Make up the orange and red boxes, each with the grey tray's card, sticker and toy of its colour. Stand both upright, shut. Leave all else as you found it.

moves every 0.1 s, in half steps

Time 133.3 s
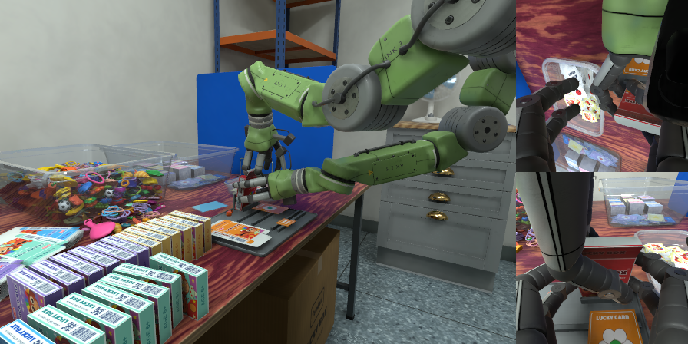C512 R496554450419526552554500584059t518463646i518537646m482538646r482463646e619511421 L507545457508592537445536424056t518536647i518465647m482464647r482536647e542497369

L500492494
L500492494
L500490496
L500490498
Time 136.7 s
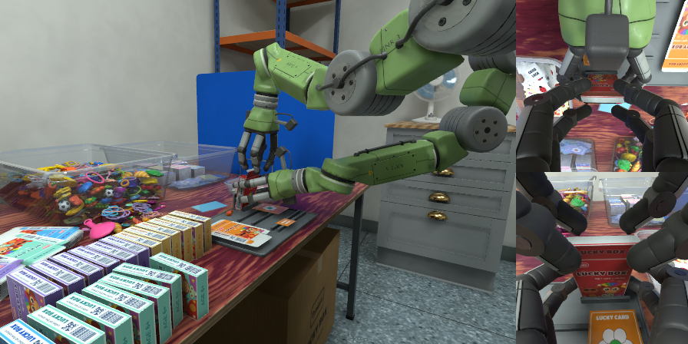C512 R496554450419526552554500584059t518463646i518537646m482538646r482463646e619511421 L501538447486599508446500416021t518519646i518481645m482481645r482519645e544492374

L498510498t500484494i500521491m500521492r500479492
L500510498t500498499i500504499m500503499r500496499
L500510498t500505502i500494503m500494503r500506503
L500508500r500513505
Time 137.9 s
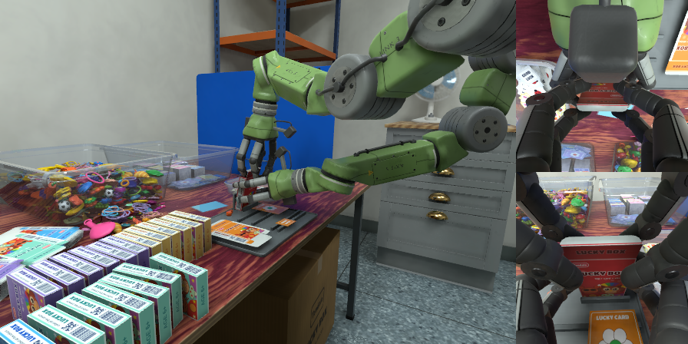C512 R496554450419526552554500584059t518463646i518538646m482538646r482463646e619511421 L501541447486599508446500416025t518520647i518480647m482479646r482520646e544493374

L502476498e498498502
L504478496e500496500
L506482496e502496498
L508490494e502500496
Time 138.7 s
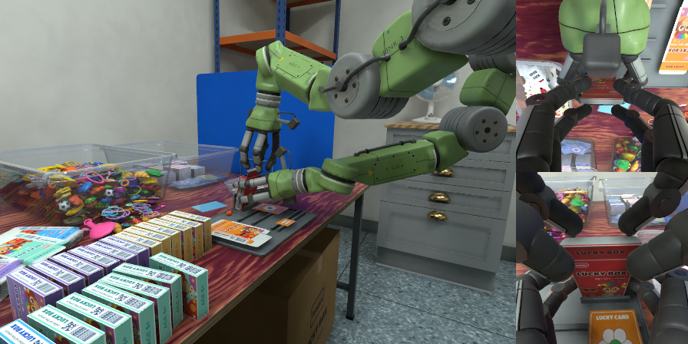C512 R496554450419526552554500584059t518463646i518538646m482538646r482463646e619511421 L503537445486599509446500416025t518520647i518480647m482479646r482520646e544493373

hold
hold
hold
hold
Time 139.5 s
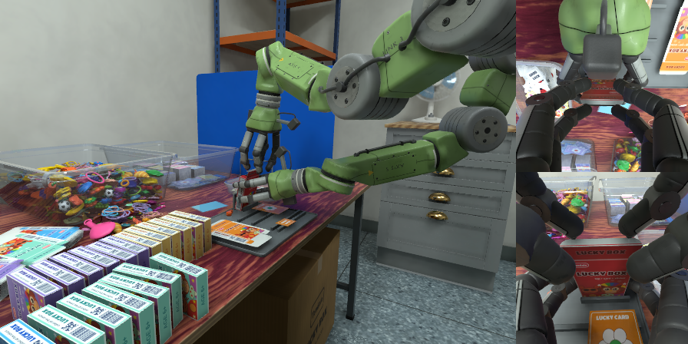C512 R496554450419526552554500584059t518463646i518538646m482538646r482463646e619511421 L503537445486599508446500416025t518520647i518480647m482480646r482520646e544493373

hold
hold
hold
hold
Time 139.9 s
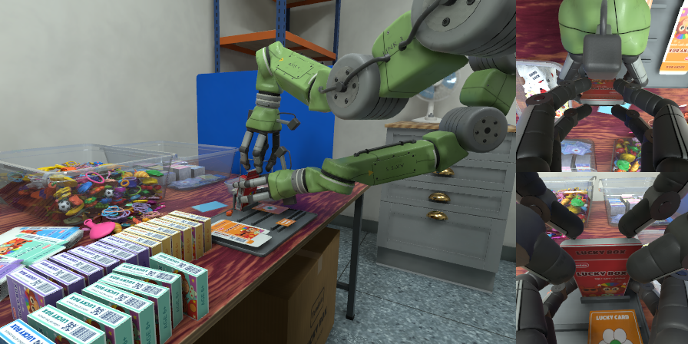C512 R496554450419526552554500584059t518463646i518538646m482538646r482463646e619511421 L503537445486599508446500416025t518520647i518480647m482480646r482520646e544493373

hold
hold
L498496500
L494494502
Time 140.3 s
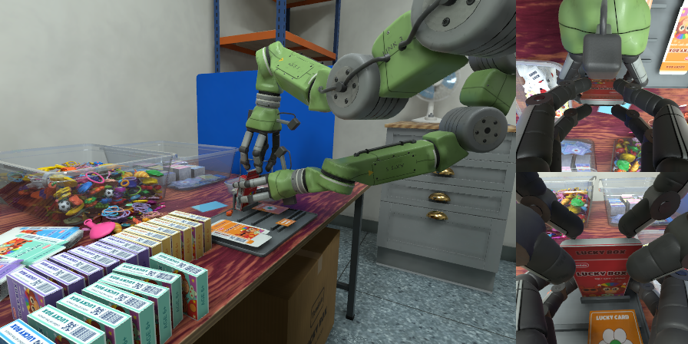C512 R496554450419526552554500584059t518463646i518538646m482538646r482463646e619511421 L502537445486599508446500416025t518520647i518480647m482480646r482520646e544493373

L490498506
L488504508
L486510508
L486514508
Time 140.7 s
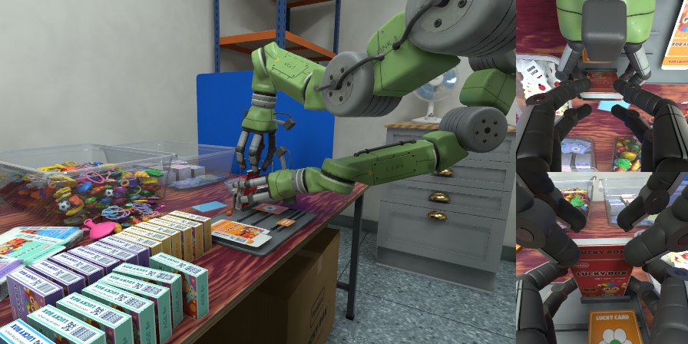C512 R496554450419526552554500584059t518463646i518538646m482538646r482463646e619511421 L500538447486599508446500416025t518520647i518480647m482480646r482520646e543492375

L488512508
L488506506
L490500506
L490498506
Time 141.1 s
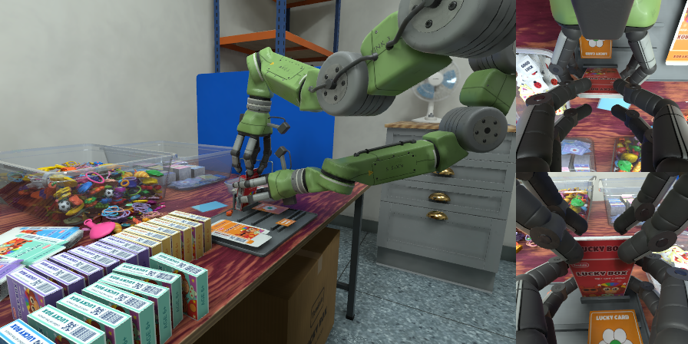C512 R496554450419526552554500584059t518463646i518538646m482538646r482463646e619511421 L497540449486599508446500416025t518520647i518480647m482480646r482520646e541492377

L490498506
L492496506
L494496504
L496498502
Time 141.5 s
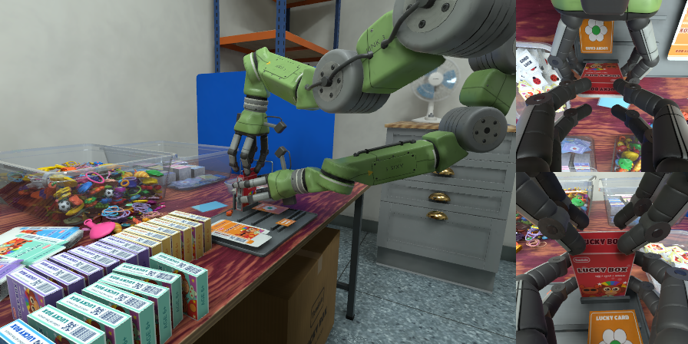C512 R496554450419526552554500584059t518462646i518537646m482538646r482463646e619511421 L495539450487599508446500416025t518520647i518480647m482480646r482520646e540491378

L496498502
hold
L498500500
hold
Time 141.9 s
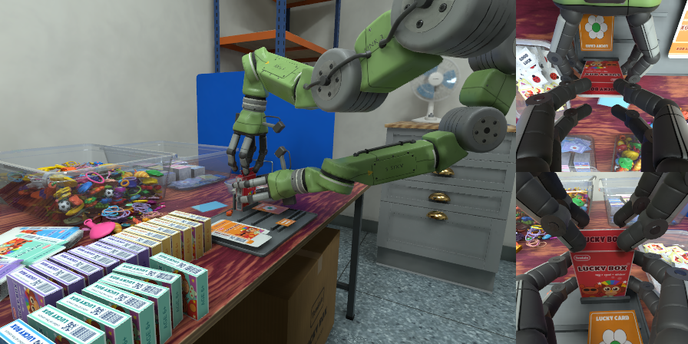C512 R495554450419526552554500584059t518463646i518538646m482538646r482463646e619511421 L494539451486599508446500416025t518520647i518480647m482480646r482520646e539490379

hold
L500500498
hold
hold
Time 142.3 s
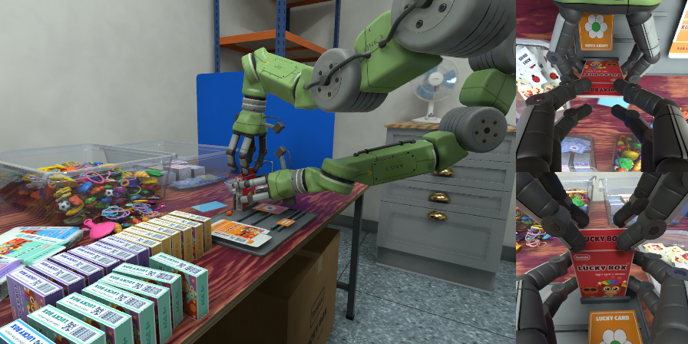C512 R495554450419526552554500584059t518462646i518538646m482538646r482463646e619511421 L494540451486599508446500416025t518520647i518480647m482480646r482520646e539490379

L504496496500496492500
L506494494498492484500
L508494492503490478500
L508494492507488476500
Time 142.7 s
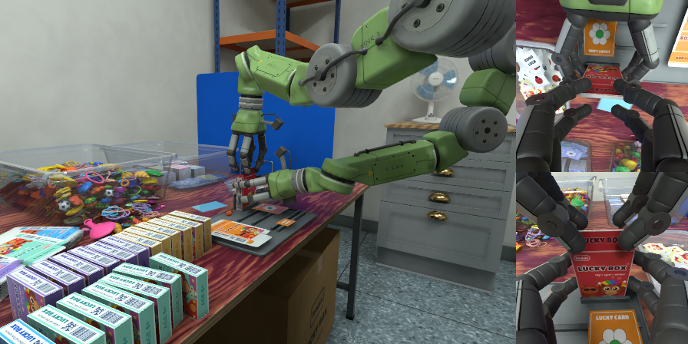C512 R496554450419526552554500584059t518463646i518538646m482538646r482463646e619511421 L495539450496600508450505413025t518520647i518480647m482480646r482520646e537488379

L504496494507488478500
L502496496506492484500
L500496498504496490500
L502498498502498496500
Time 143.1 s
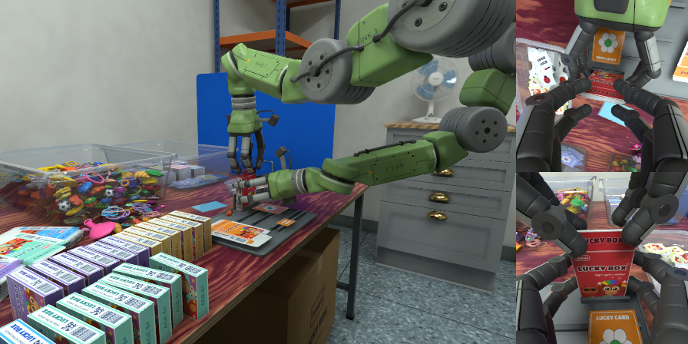C512 R496554450419526552554500584059t518463646i518538646m482538646r482463646e619511421 L496538449507599512457514411025t518520647i518480647m482480646r482520646e534487378

hold
hold
L504504498502500502500
L504508496504500502500
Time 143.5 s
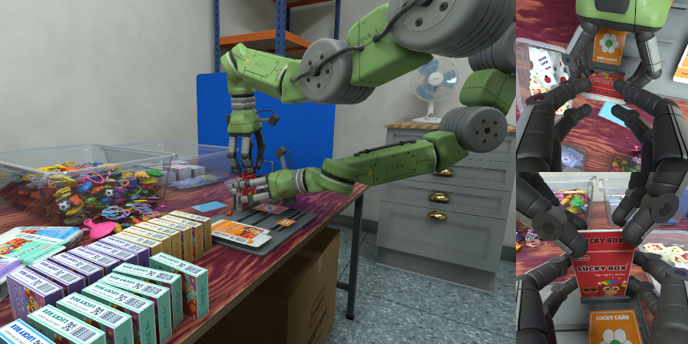C512 R496554450419526552554500584059t518463646i518538646m482538646r482463646e619511421 L496539450507599513458515411025t518520647i518480647m482480646r482520646e535487378

L506508494506500502500
L506506494504500500500
L506504494504500498500
L504506494
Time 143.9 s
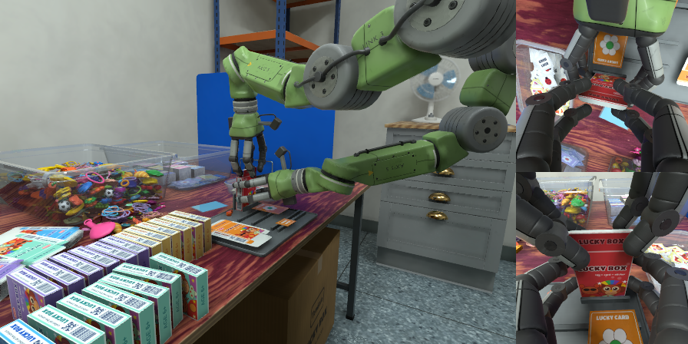C512 R496554450419526552554500584059t518463646i518538646m482538646r482463646e619511421 L497540449507598517458518411025t518520647i518480647m482480646r482520646e536490375

L504506496
L504508498r500501501
hold
L502502498
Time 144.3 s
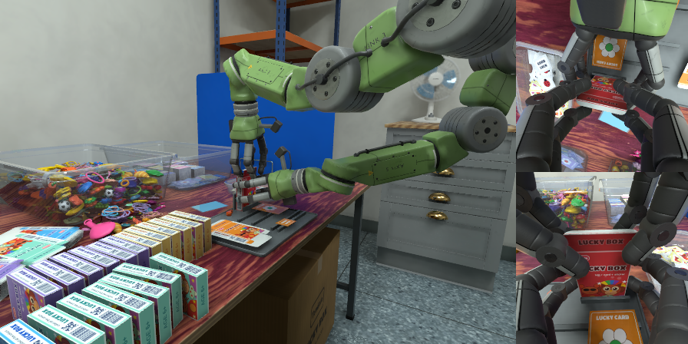C512 R496554450419526552554500584059t518463646i518538646m482538646r482463646e619511421 L498542448507598517458518411025t518520647i518480647m482480646r482520646e536490375

L502492500492506504500
L498488502484512510500
L482490516478516513500
L469494525478516513500
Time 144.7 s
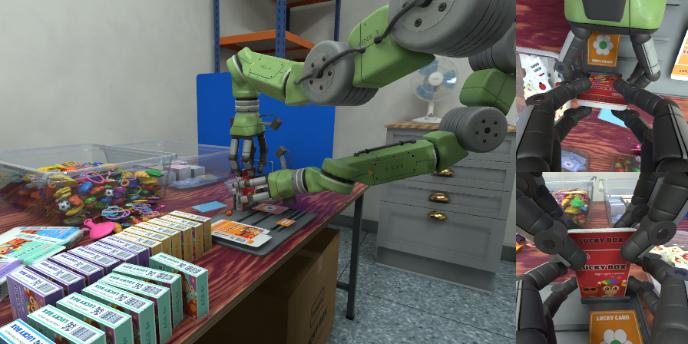C512 R496554450419526552554500584059t518463646i518538646m482538646r482463646e619511421 L496541449503600506450507413025t518520647i518480647m482480646r482520647e535487381

L475494521486510508500
hold
L500498498500500502500
hold
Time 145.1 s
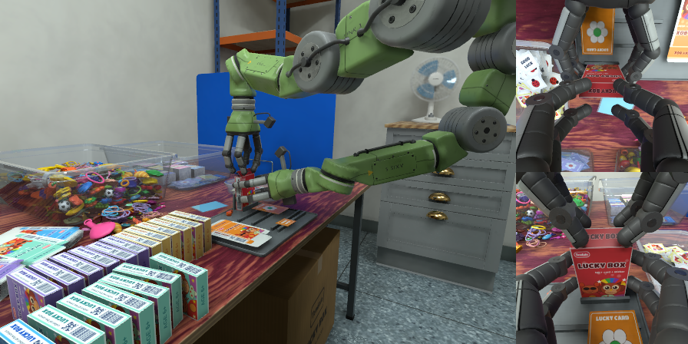C512 R496554450419526552554500584059t518463646i518538646m482538646r482463646e619511421 L493540452499600500446499416025t518520647i518480647m482480646r482520647e533483386

hold
hold
hold
hold
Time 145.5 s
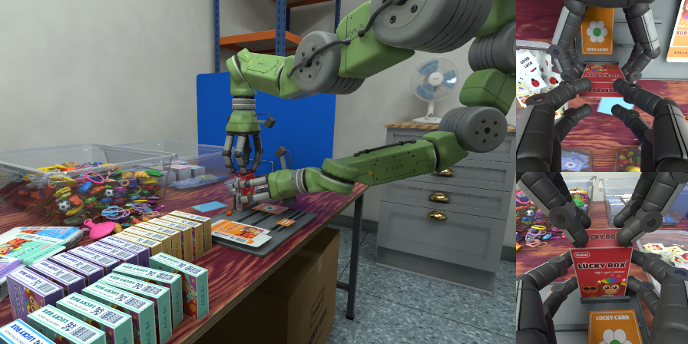C512 R496554450419526552554500584059t518463646i518538646m482538646r482463646e619511421 L493540452499600500447499415025t518520647i518480647m482480646r482520647e533483386

hold
hold
L498496498498500496500
L494496500498500494500
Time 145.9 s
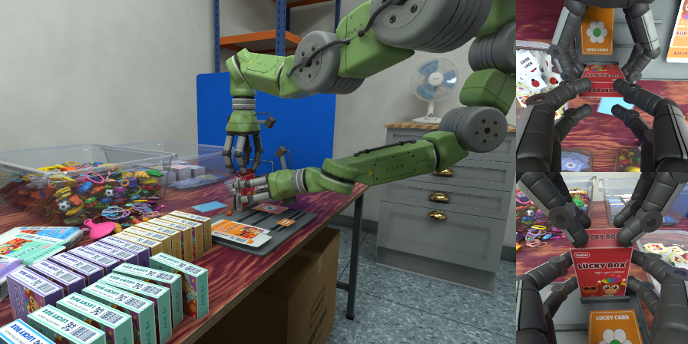C512 R496554450419526552554500584059t518463646i518538646m482538646r482463646e619511421 L493540452500600499447499415025t518520647i518480647m482480646r482520647e532482387

L492496502496498494500
L492496504496498494500
L494496504498500494500
L496498502
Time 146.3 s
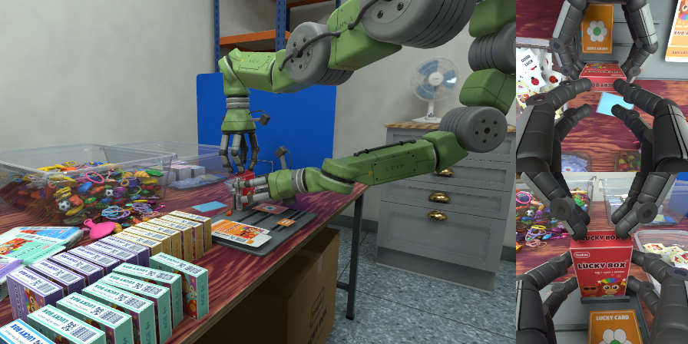C512 R496554450419526552554500584059t518463646i518538646m482538646r482463646e619511421 L491539453505600497447500415025t518520647i518480647m482480646r482520647e529478390

L496502502500500500500
L496502500
L498502500
hold
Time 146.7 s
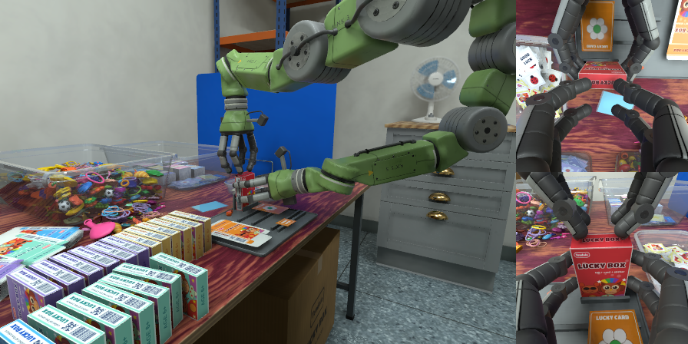C512 R496554450419526552554500584059t518463646i518538646m482538646r482463646e619511421 L490540453505600497447500415025t518520647i518480647m482480646r482520647e528478390

L500500498
hold
L502500498
hold
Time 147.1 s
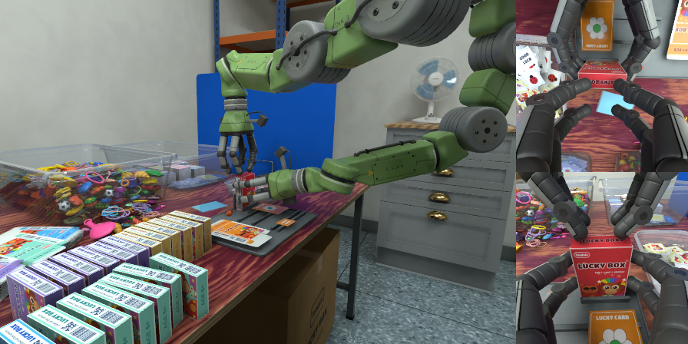C512 R496554450419526552554500584059t518463646i518538646m482538646r482463646e619511421 L490540453505600497447500415025t518520647i518480647m482480646r482520647e528478390

hold
hold
L500500498
hold
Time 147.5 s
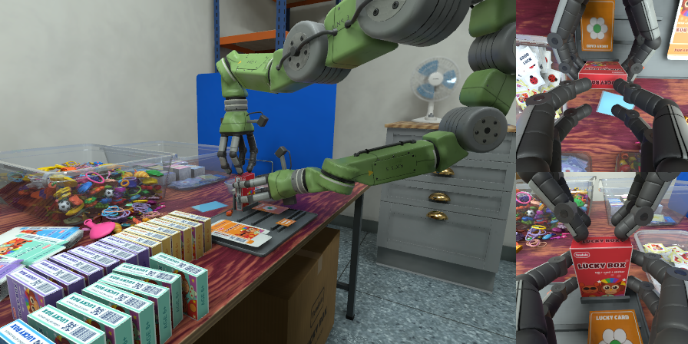C512 R496554450419526552554500584059t518463646i518538646m482538646r482463646e619511421 L490541454505600497447500415025t518520647i518480647m482480646r482520647e528478390

L500500500
L500500500
L500502500
L500502498
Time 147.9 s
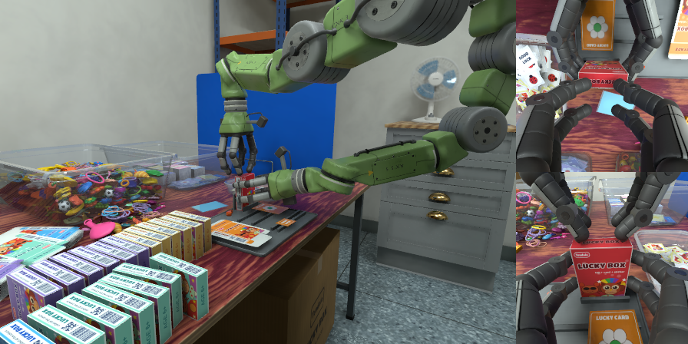C512 R496554450419526552554500584059t518463646i518538646m482538646r482463646e619511421 L490541454505600497447500415025t518520647i518480647m482480646r482520647e528478391

hold
L500500498
hold
hold
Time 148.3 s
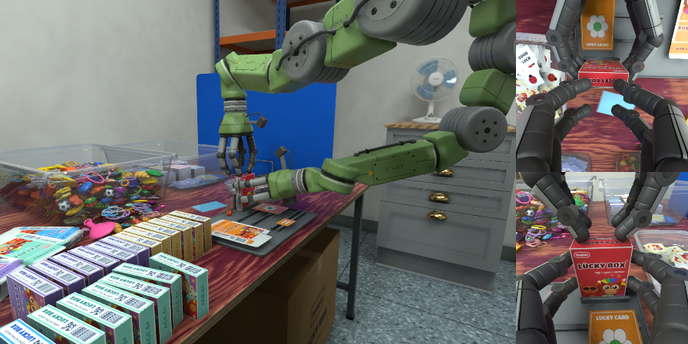C512 R496554450419526552554500584059t518463646i518538646m482538646r482463646e619511421 L489541454505600497447500415025t518520647i518480647m482480646r482520647e528478391

hold
hold
L502496498
L502494496
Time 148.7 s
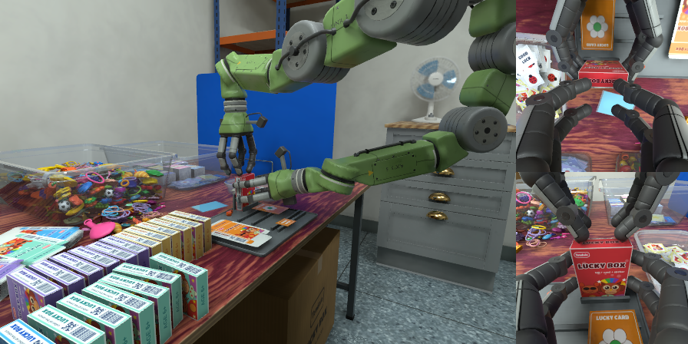C512 R496554450419526552554500584059t518463646i518538646m482538646r482463646e619511421 L489541454505600497447500415025t518520647i518480647m482480646r482520647e528478391

L502492498
hold
hold
hold
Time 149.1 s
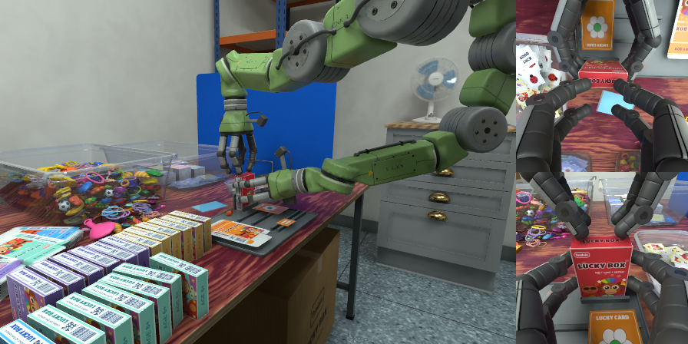C512 R496554450419526552554500584059t518463646i518538646m482538646r482463646e619511421 L490540454505600497447500415025t518520647i518480647m482480646r482520647e528478391

L500500498
L500504498
L500504498
L500504498
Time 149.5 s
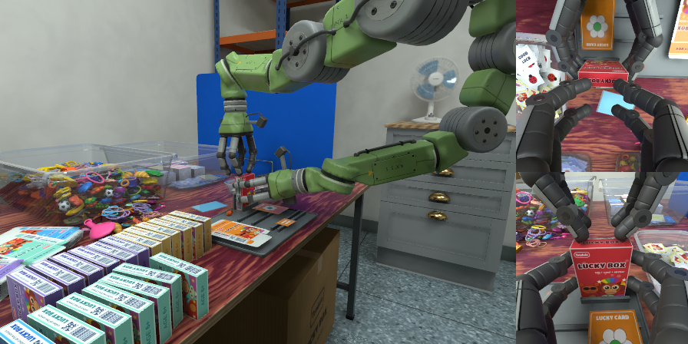C512 R496554450419526552554500584059t518463646i518538646m482538646r482463646e619511421 L489541454505600497447500415025t518520647i518480647m482480646r482520647e528478391

hold
L502504498
hold
hold
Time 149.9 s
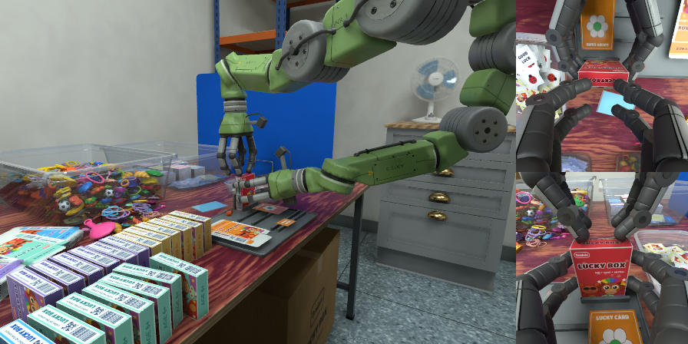C512 R496554450419526552554500584059t518463646i518538646m482538646r482463646e619511421 L489541454505600497447500415025t518521647i518480646m482480646r482520647e528478391

L500506498
hold
hold
hold
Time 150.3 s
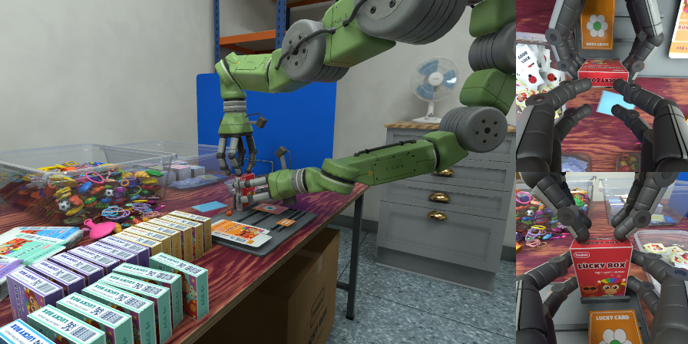C512 R496554450419526552554500584059t518463646i518538646m482538646r482463646e619511421 L489541454505600497447500415024t519520647i518480646m482480646r482520647e528477391

hold
Li500499501
hold
hold
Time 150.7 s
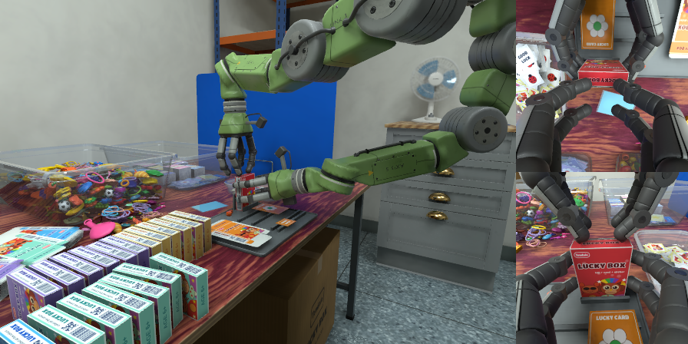C512 R496554450419526552554500584059t518463646i518538646m482538646r482463646e619511421 L489542454505600497447500415024t519520647i518480646m482480646r482520647e527477391

L502502496
L502498496i500498501
L502496498
L502494498
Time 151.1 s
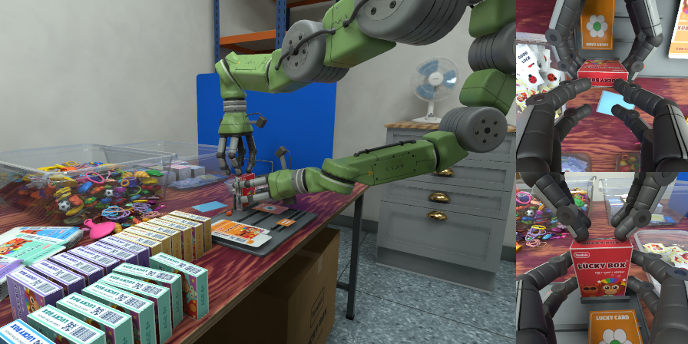C512 R496554450419526552554500584059t518463646i518538646m482538646r482463646e619511421 L489541454505600497447500415025t518520647i518479647m482480646r482520647e528478391

L502492498i500499500
L502492498i500500499
L502494498i500501499
hold
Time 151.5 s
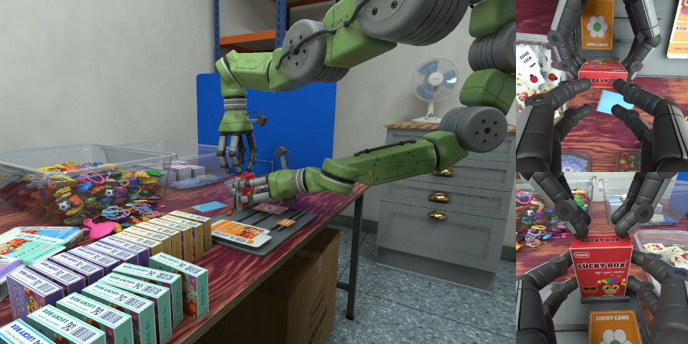C512 R496554450419526552554500584059t518463646i518538646m482538646r482463646e619511421 L489540454505600497447500415025t518520647i518479646m482480646r482520647e528477391

hold
hold
hold
hold
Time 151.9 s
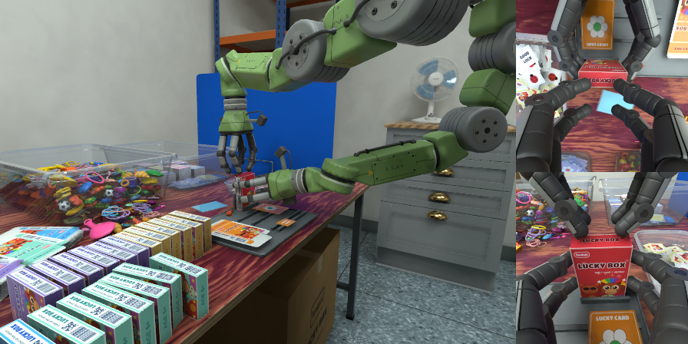C512 R496554450419526552554500584059t518463646i518538646m482538646r482463646e619511421 L489540454505600497447500415025t518520647i518479646m482480646r482520647e528477391

hold
hold
hold
hold
